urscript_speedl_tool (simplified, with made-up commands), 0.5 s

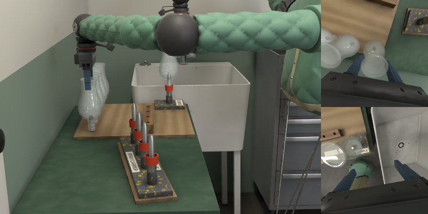R 88 272 2014, 0 100 0, -5 0 100, 110. L -262 363 1595, 1 100 0, 4 -1 -100, 61. Base. Camera 553, 0 27 96, 100 1 0

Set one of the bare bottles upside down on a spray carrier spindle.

right: speedl(in_tool([-0.001, 0.000, -0.001, 0.00, 0.00, 0.00]), a=5)
right: rq_move(0)
left: speedl(in_tool([0.004, 0.008, -0.160, 0.00, 0.00, 0.00]), a=5)
left: rq_move(136)
set_base([0.000, 0.000, 0.000])
